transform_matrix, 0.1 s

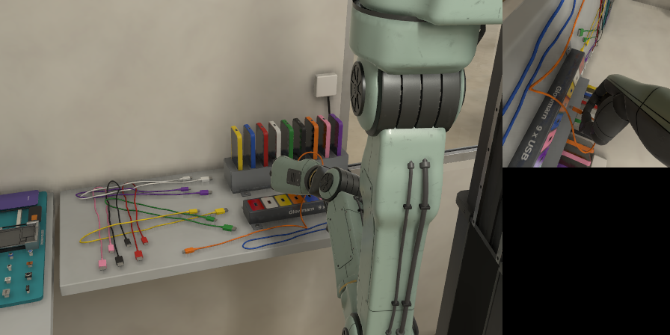R 151 -541 937, -25 -89 -37, 96 -28 1, 0, tips 23 48 130, 25 63 132, 8 54 75, -14 52 67. Camera 285 672 1612, -2 -88 -47, -100 2 -1
matrix: 0.115 0.961 -0.250 0.151 0.355 -0.275 -0.894 -0.541 -0.928 0.014 -0.373 0.937; gripper: 0.000; thumb: 0.023 0.048 0.130; index: 0.025 0.063 0.132; middle: 0.008 0.054 0.075; ring: -0.014 0.052 0.067

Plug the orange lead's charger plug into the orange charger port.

matrix: 0.113 0.961 -0.251 0.152 0.335 -0.275 -0.901 -0.541 -0.935 0.017 -0.353 0.931; thumb: 0.025 0.065 0.120; index: 0.029 0.047 0.120
